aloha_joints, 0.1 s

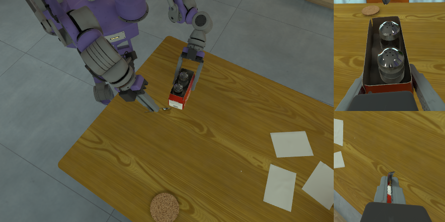R joints -23 34 93 17 62 45, 587 167 980, 21 43 -88, -41 -78 -47, 6. L joints 36 23 147 58 70 -83, 444 308 860, 66 -45 -60, -56 -83 0, 65. Torso joints 285. Camera 942 143 1608, -47 9 -88, 22 98 -2
[0.620, 0.408, 2.561, 1.007, 1.223, -1.447, 0.81, -0.410, 0.589, 1.618, 0.298, 1.082, 0.788, 0.07, 0.285]

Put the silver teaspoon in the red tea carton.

[0.622, 0.408, 2.562, 1.012, 1.224, -1.450, 0.73, -0.475, 0.548, 1.590, 0.205, 1.058, 0.737, 0.00, 0.285]
